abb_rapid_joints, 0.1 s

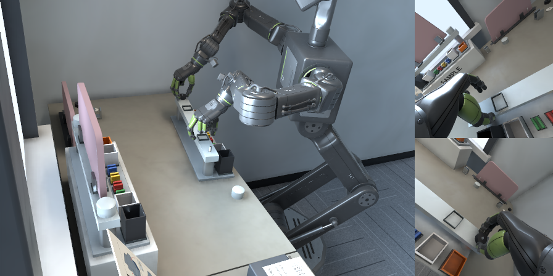R joints 108 52 -121 121 57 -48 64, 470 -168 127, 0 0 -100, 94 34 0, 20, tips 15 30 124, 24 64 125, 6 65 125, -10 40 64, -22 39 58. L joints 98 43 -106 135 54 -93 114, 397 153 139, -1 0 -100, -94 -33 1, 58, tips 15 -10 125, 23 -83 126, 6 -83 126, -10 -40 66, -22 -39 59. Torso joints 357. Base. Camera 508 1351 879, -9 -84 -53, -99 4 10
T_ROB_R: MoveAbsJ [108.1,52.4,-120.7,120.6,56.5,-48.1,63.6], vmax, fine, tool0;
T_ROB_R: g_MoveTo 20.0;
T_ROB_R: Set_thumb [15.3,29.8,124.0];
T_ROB_R: Set_index [23.6,64.2,125.1];
T_ROB_R: Set_middle [6.2,65.4,124.9];
T_ROB_R: Set_ring [-9.6,40.1,63.9];
T_ROB_R: Set_little [-21.5,39.2,57.6];
T_ROB_L: MoveAbsJ [98.5,42.6,-105.9,135.3,53.6,-93.1,114.0], vmax, fine, tool0;
T_ROB_L: g_MoveTo 57.7;
T_ROB_L: Set_thumb [15.3,-10.2,124.6];
T_ROB_L: Set_index [23.3,-82.7,125.6];
T_ROB_L: Set_middle [6.4,-83.2,125.5];
T_ROB_L: Set_ring [-9.8,-40.3,66.0];
T_ROB_L: Set_little [-21.5,-38.8,59.3];
Set_torso [357.1];
Set_base [0.0,0.0,0.0];

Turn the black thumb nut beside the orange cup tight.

T_ROB_R: MoveAbsJ [107.9,51.9,-120.6,119.9,56.8,-48.0,63.5], vmax, fine, tool0;
T_ROB_R: g_MoveTo 5.0;
T_ROB_R: Set_thumb [21.2,73.7,98.9];
T_ROB_R: Set_index [20.0,40.3,114.7];
T_ROB_R: Set_middle [5.3,42.8,112.9];
T_ROB_R: Set_ring [-9.6,40.1,61.1];
T_ROB_R: Set_little [-20.9,39.2,56.4];
T_ROB_L: g_MoveTo 57.8;
T_ROB_L: Set_thumb [15.2,-9.9,124.6];
T_ROB_L: Set_index [23.1,-83.2,125.6];
T_ROB_L: Set_middle [6.4,-83.0,125.5];
T_ROB_L: Set_little [-21.5,-39.3,59.1];
